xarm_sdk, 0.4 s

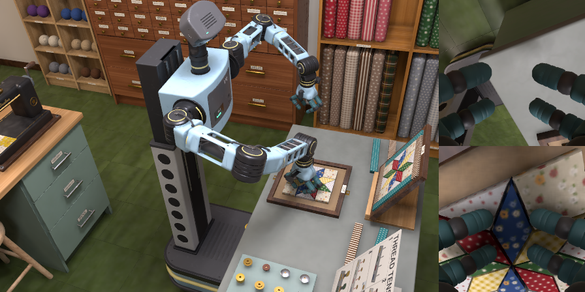R 437 -50 16, 0 0 -100, -92 39 0, 27, tips 19 -22 109, 19 21 109, -19 21 109, -19 -22 109. L 350 341 85, 0 0 -100, 92 -39 0, 30, tips 19 23 109, 19 -23 109, -19 -23 109, -19 24 110. Base. Camera 704 -1212 1250, -35 68 -64, 92 38 -10
right.set_servo_cartesian([436.6, -49.5, 15.8, -180.0, -0.1, -113.2])
right.set_gripper_position(206)
right.move_thumb(18.5, -21.8, 109.4)
right.move_index(18.6, 21.5, 109.4)
right.move_middle(-18.6, 21.4, 109.4)
right.move_ring(-18.6, -21.6, 109.4)
left.set_servo_cartesian([349.8, 340.9, 85.0, -179.9, 0.1, 67.3])
left.set_gripper_position(228)
left.move_thumb(18.5, 22.9, 108.9)
left.move_index(18.6, -23.2, 109.4)
left.move_middle(-18.6, -23.0, 109.5)
left.move_ring(-18.6, 23.6, 109.6)
base.move(0.0, 0.0, 0.0)

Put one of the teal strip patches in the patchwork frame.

right.set_servo_cartesian([437.3, -49.7, 24.0, -179.9, -0.1, -113.2])
right.set_gripper_position(228)
right.move_thumb(18.5, -23.0, 109.3)
right.move_index(18.6, 23.3, 109.4)
right.move_middle(-18.6, 23.1, 109.3)
right.move_ring(-18.6, -23.8, 109.4)
left.set_servo_cartesian([349.8, 341.1, 84.9, -179.9, 0.0, 67.3])
left.set_gripper_position(229)
left.move_thumb(18.5, 23.4, 108.7)
left.move_index(18.6, -23.6, 109.3)
left.move_middle(-18.6, -23.1, 109.4)
left.move_ring(-18.6, 23.7, 109.5)
base.move(-0.1, -0.1, 0.0)
